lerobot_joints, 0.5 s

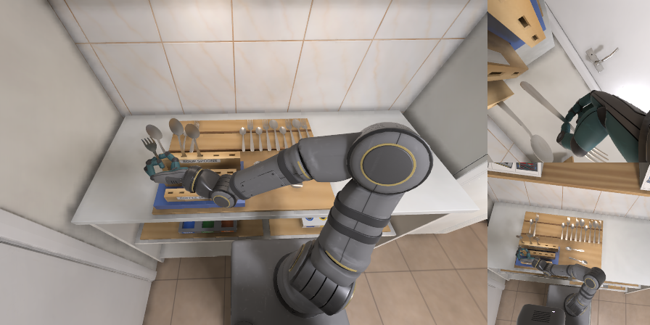R joints 39 28 90 141 -24 -51 -107, 339 377 203, 84 52 15, -52 85 0, 0, tips 15 29 90, 16 46 92, 5 38 55. Torso joints 451. Base. Head -2 53. Camera 14 156 595, 60 -2 -80, -3 -100 0
{"j1.pos": 38.6, "j2.pos": 28.2, "j3.pos": 90.0, "j4.pos": 141.0, "j5.pos": -24.0, "j6.pos": -51.2, "j7.pos": -107.3, "grip.pos": 0, "thumb_x.pos": 14.7, "thumb_y.pos": 29.2, "thumb_z.pos": 89.8, "index_x.pos": 16.0, "index_y.pos": 45.9, "index_z.pos": 91.5, "middle_x.pos": 5.2, "middle_y.pos": 37.6, "middle_z.pos": 54.8, "t1.pos": 450.8, "forward.pos": 0.0, "left.pos": 0.0, "turn_left.pos": 0.0, "pan.pos": -1.9, "tilt.pos": 53.1}

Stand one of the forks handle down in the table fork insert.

{"j1.pos": 25.6, "j2.pos": 12.5, "j3.pos": 90.0, "j4.pos": 136.5, "j5.pos": 19.7, "j6.pos": -51.7, "j7.pos": -115.1, "grip.pos": 0, "thumb_x.pos": 15.2, "thumb_y.pos": 31.5, "thumb_z.pos": 88.6, "index_x.pos": 16.6, "index_y.pos": 42.3, "index_z.pos": 89.5, "middle_x.pos": 5.2, "middle_y.pos": 37.6, "middle_z.pos": 54.7, "t1.pos": 451.0, "forward.pos": 0.0, "left.pos": 0.0, "turn_left.pos": 0.0, "pan.pos": -2.0, "tilt.pos": 53.1}
